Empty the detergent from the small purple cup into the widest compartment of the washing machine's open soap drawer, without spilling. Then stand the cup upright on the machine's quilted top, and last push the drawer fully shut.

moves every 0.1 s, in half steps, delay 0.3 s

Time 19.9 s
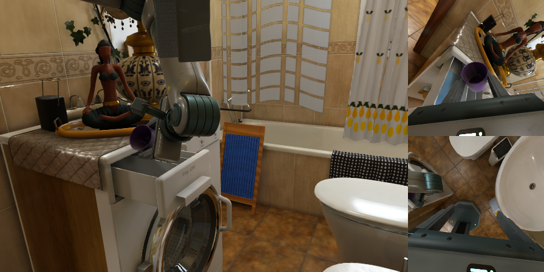C517 R495504325500600500526500403128e506450242 L462557425449542575521421558060e468471430

L474448501457502526500
L458454507454498523500
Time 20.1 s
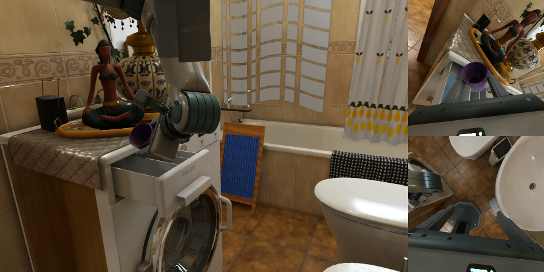C517 R495504325500600500526500403128e506450242 L461556425448544573531429564060e467469432

L440464511454496523500
L418484518454496523500
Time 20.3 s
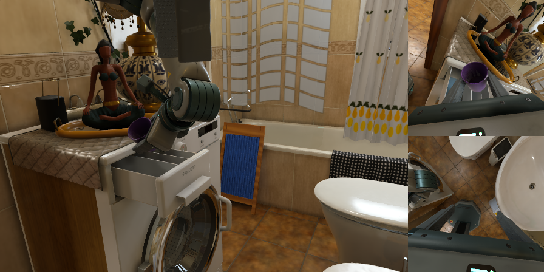C517 R495504325500600500526500403128e506450242 L460552425445548569536440571060e466465437

L400498522454496523500
L391508525452496525500e421504596
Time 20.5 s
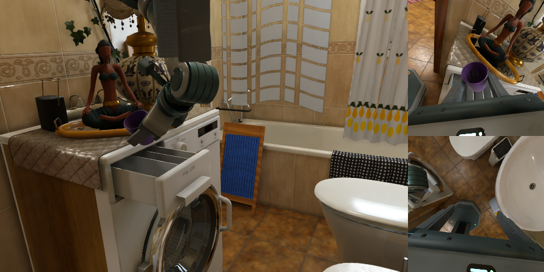C517 R495504325500600500526500403128e506450242 L456549426442553562540452578060e462462444

L385510526454496523500e416508592
L394514525458496521500e419510582
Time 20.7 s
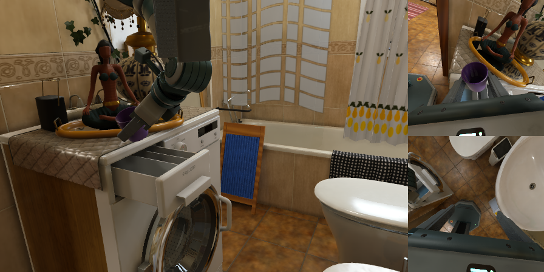C517 R495504325500600500526500403128e506450242 L449548428438556554542465584060e457461452

L406518521462496519500e428516566
L433522514472496515500
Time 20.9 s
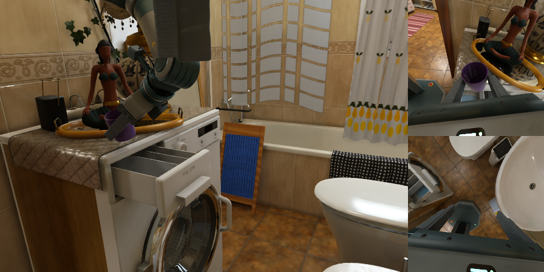C517 R495504325500600500526500403128e506450242 L440549430433558546543479588060e450462460

L457528508
L479526502
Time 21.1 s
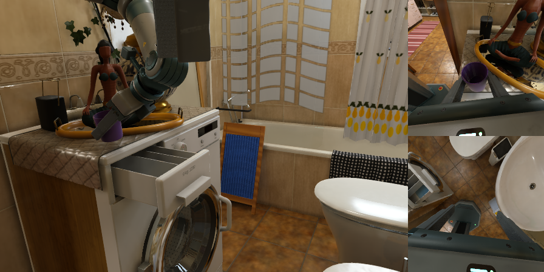C517 R495504325500600500526500403128e506450242 L432551432430560539543492590060e443463466

L490520500497500500500
hold
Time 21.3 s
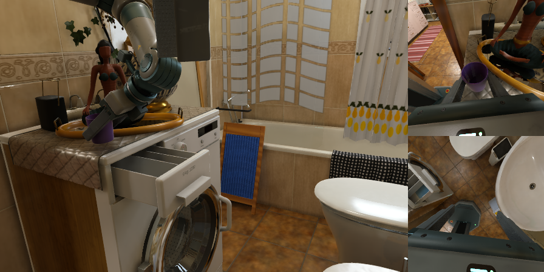C517 R495504325500600500526500403128e506450242 L428553433427559535542499591060e440464469

L498504499
hold
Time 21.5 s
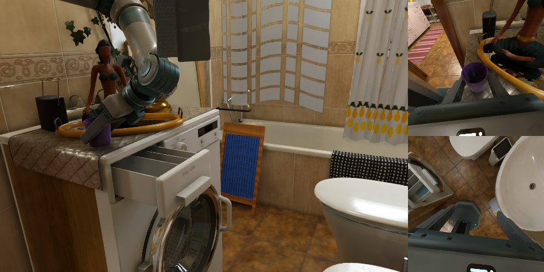C517 R495504325500600500526500403128e506450242 L427555433427559534542500591060e440465469

L498500499
hold
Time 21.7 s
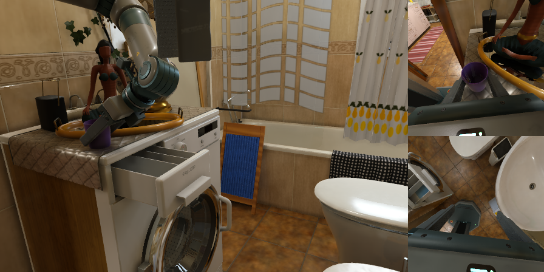C517 R495504325500600500526500403128e506450242 L427556433427559534542500591060e439466469

hold
hold
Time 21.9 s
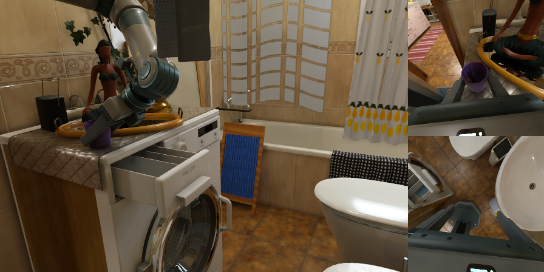C517 R495504325500600500526500403128e506450242 L427556433427559534542500591060e439466469

hold
L498500499500500500526
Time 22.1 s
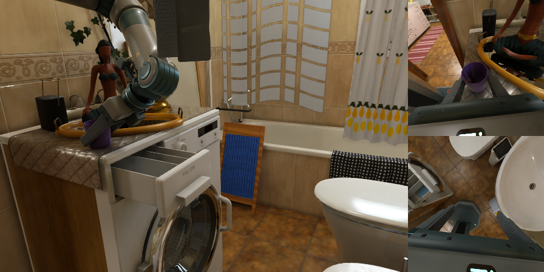C517 R495504325500600500526500403128e506450242 L427556433427559534542500591060e439466469

hold
hold
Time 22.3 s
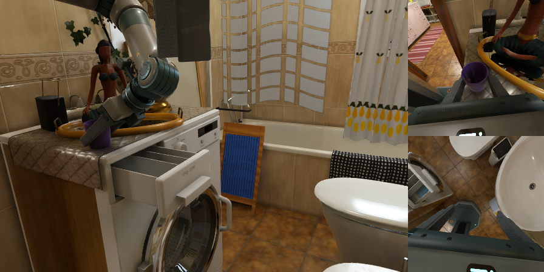C517 R495504325500600500526500403128e506450242 L427556433427559534542500591060e439466469

L498498499
L498496499
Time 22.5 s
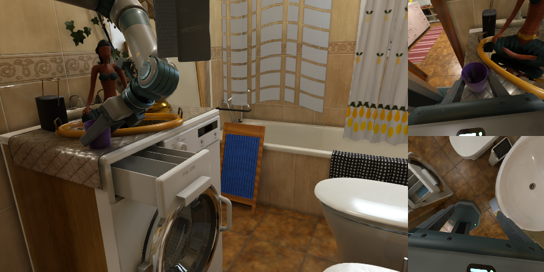C517 R495504325500600500526500403128e506450242 L427556433427559534542500591086e440466469

L505492496
L514484491
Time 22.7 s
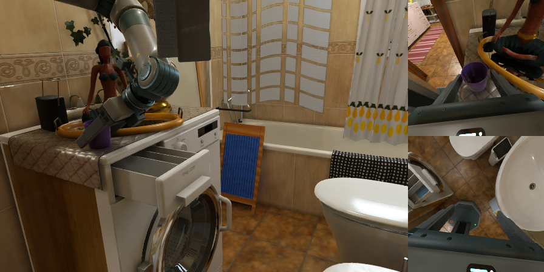C517 R495504325500600500526500403128e506450242 L427556433427559534542500591086e440466469

L534474483
L553462474500502500497
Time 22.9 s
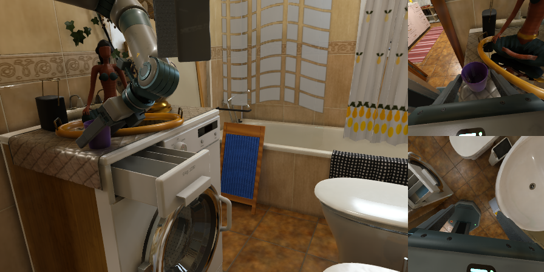C517 R495504325500600500526500403128e506450242 L427556433427559534542500591086e440466469

L577460464
L598462457500502497487
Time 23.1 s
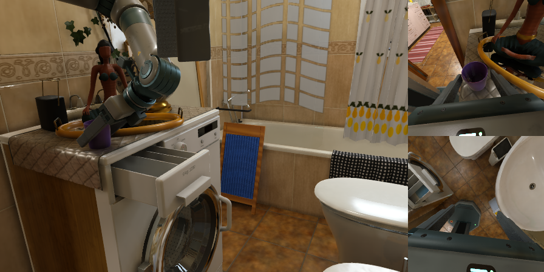C517 R495504325500600500526500403128e506450242 L429554432427559534542500591086e441465468

L615478452500502493500
L627494451498504489488
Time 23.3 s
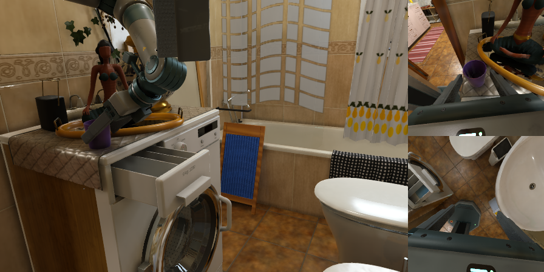C517 R495504325500600500526500403128e506450242 L434551430427559534543500590083e444464465

L634512451498506489500
L637524450498506486488
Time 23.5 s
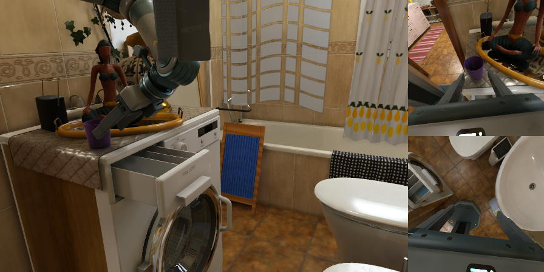C517 R495504325500600500526500403128e506450242 L443549426428560534543500590070e449462461

L639532450498506486500e570516400
L638534452499506484489e565520396
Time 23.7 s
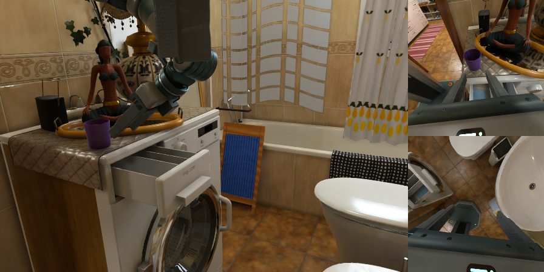C517 R495504325500600500526500403128e506450242 L454549422430562535544499590058e454463455

L635538452497508483500
L628546456497508483482
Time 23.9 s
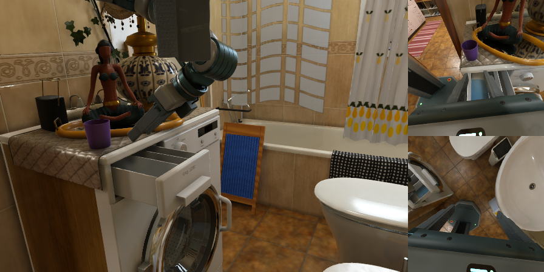C517 R495504325500600500526500403128e506450242 L465551418433565535545498589046e459464447

L608562462499508484500
L585576470498506486483
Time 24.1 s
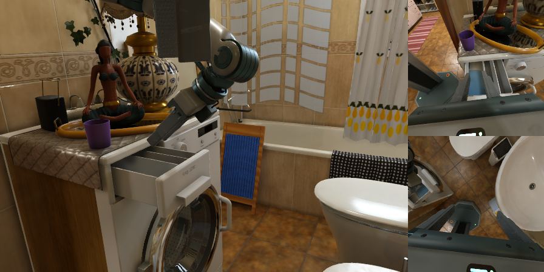C517 R495504325500600500526500403128e506450242 L476554414435567536546497589035e464466439

L557584482498506489500
L533584492500504490500
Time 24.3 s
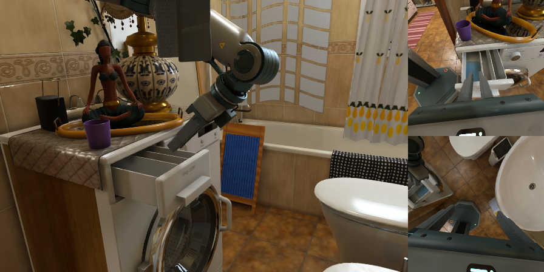C517 R495504325500600500526500403128e506450242 L486559411439570537548496588017e468469431

L516570499499504492500
L504552501
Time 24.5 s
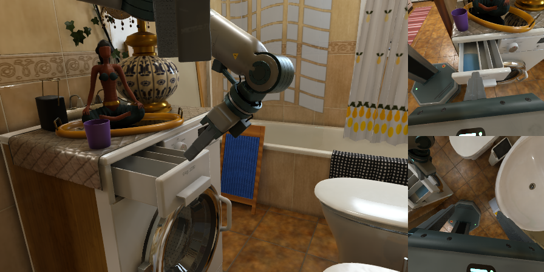C517 R495504325500600500526500403128e506450242 L492565409441572537549495587000e470473425

L500530500
hold
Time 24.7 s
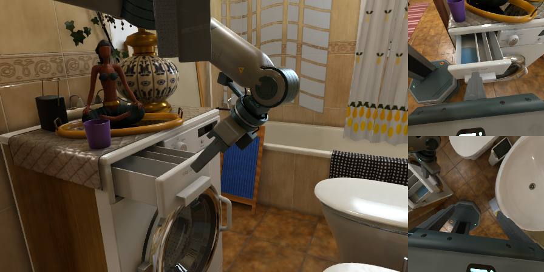C517 R495504325500600500526500403128e506450242 L494571408443573537549494587000e470478421

hold
hold
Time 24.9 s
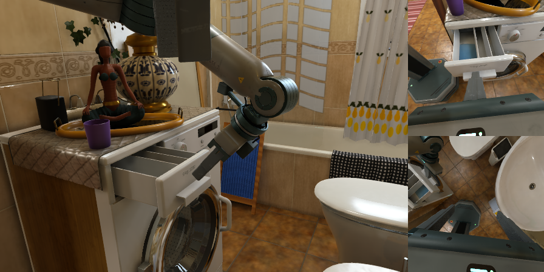C517 R495504325500600500526500403128e506450242 L494575408444574537550494587000e469480420

hold
L492498504
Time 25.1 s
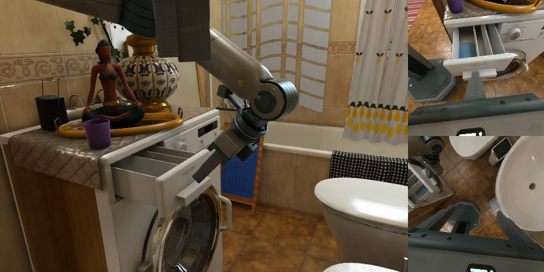C517 R495504325500600500526500403128e506450242 L494575408444574537550494586000e469480420

L484498508
L470498518
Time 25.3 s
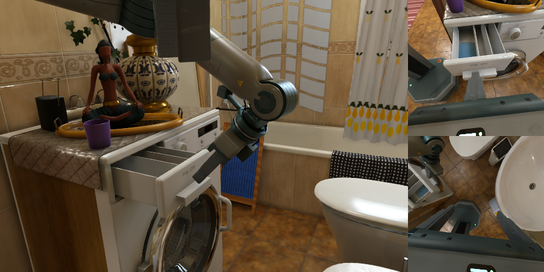C517 R495504325500600500526500403128e506450242 L494575408444574537550494586000e469480420

L453498528
L433498538
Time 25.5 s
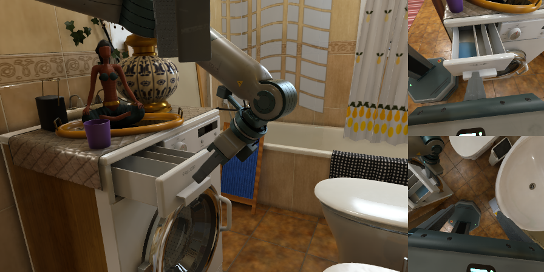C517 R495504325500600500526500403128e506450242 L493575408444574537550494586000e469480421

L420498546
L407498554
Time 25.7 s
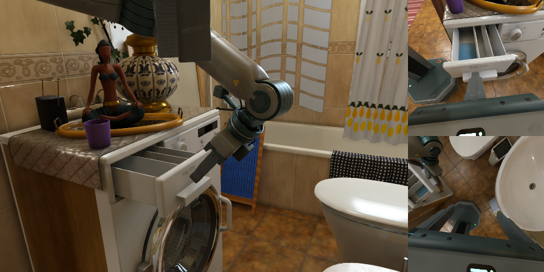C517 R495504325500600500526500403128e506450242 L491575410444574538550494586000e468479425

L400498556
L394498559
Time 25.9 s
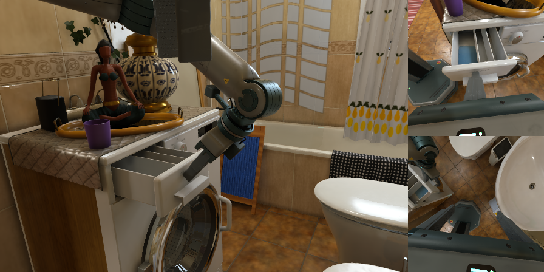C517 R495504325500600500526500403128e506450242 L485575414445574538550494586000e466477431

L395498557
L401498555e453484572
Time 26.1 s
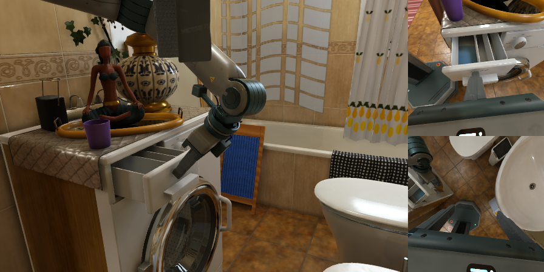C517 R495504325500600500526500403128e506450242 L480575417445574538550494586000e464477435

L412498547
L429498537
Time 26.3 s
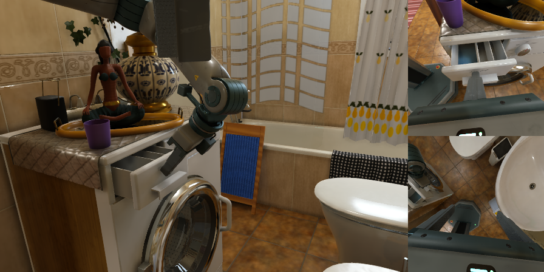C517 R495504325500600500526500403128e506450242 L469575423445575538550494586000e458475446

L445498529
L458498521
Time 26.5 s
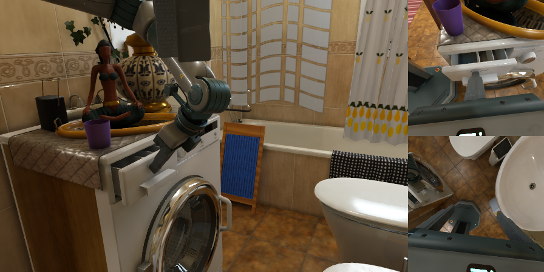C517 R495504325500600500526500403128e506450242 L462575427445575538550494586000e454473452

L468498517
L477498511
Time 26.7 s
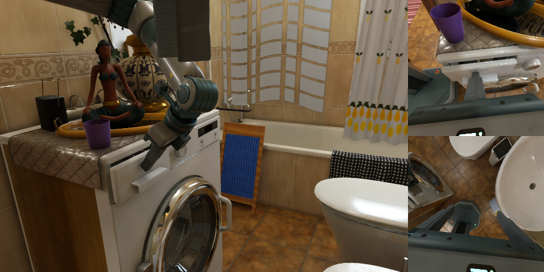C517 R495504325500600500526500403128e506450242 L457575430445575537550494586000e451472456

L481498509502500501500
hold
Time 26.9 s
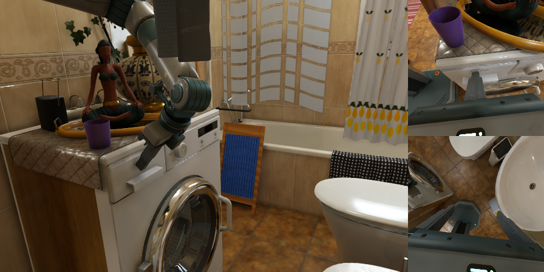C517 R495504325500600500526500403128e506450242 L455575431445575537550494586000e450472458

hold
R494496501 L484498508
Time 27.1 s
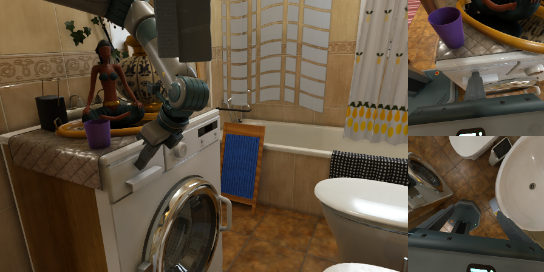C517 R495504325500600500526500403128e506450242 L455575431445575537550494586000e449472458

R493496503 L481498509
hold
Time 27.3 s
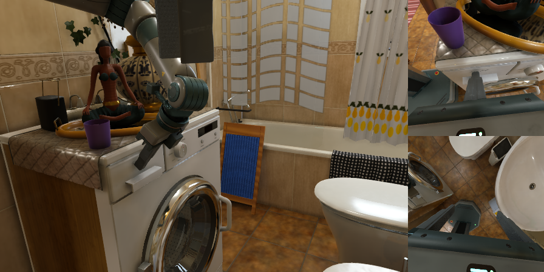C517 R495504324500600500526500403128e506450242 L455575431446575537550494586000e449472458

R494498501 L481498509
L488496506
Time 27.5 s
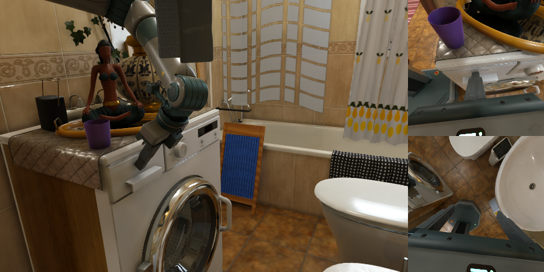C517 R495504325500600500526500403128e506450242 L455575431446576537550494586000e449472459

L498496499
L521490488502500504521
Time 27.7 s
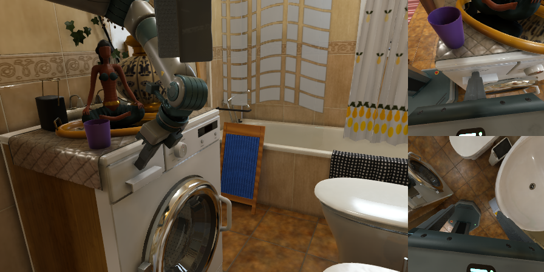C517 R495504325500600500526500403128e506450242 L455575431446576537550494586000e449471459

L551482470
L581472452502500501540
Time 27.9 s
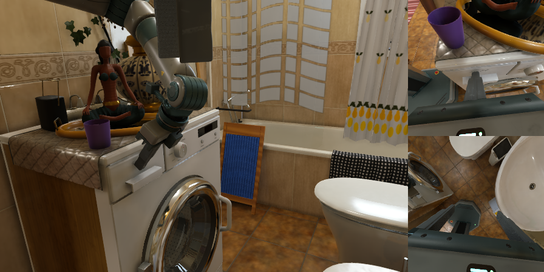C517 R495504325500600500526500403128e506450242 L455575431446575537550494586000e449472458

R501500498 L598466442502500501540
R502500497 L591466445502500501520
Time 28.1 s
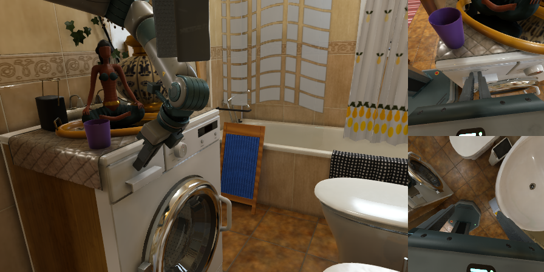C517 R494503325500600500526500403128e506450242 L457574430445575537550494586021e451472456

L572470455
L543480472
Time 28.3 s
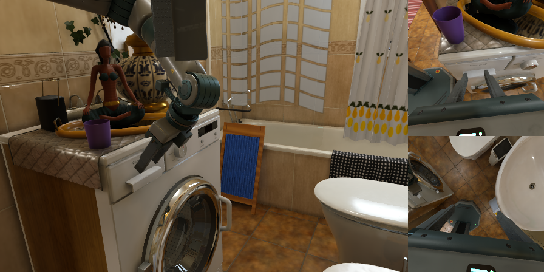C517 R494504325500600500526500403128e506450242 L464572426445574538550494586061e455472451

L518488488
hold
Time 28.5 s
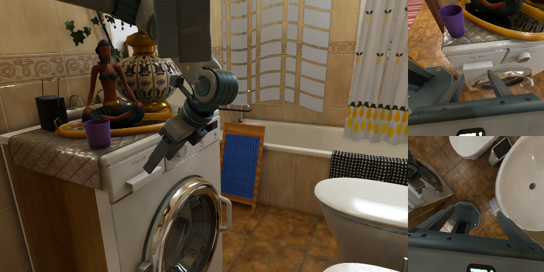C517 R495504325500600500526500403128e506450242 L472570421444574538550494586070e459471445

hold
hold
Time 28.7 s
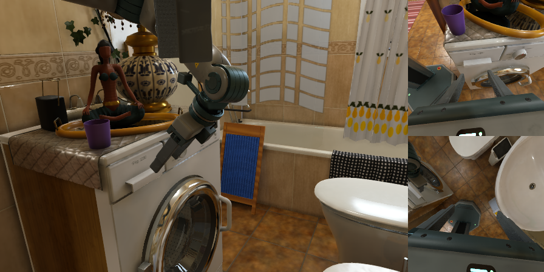C517 R495504325500600500526500403128e506450242 L474568420444574538550493586070e461471443

hold
L498498499
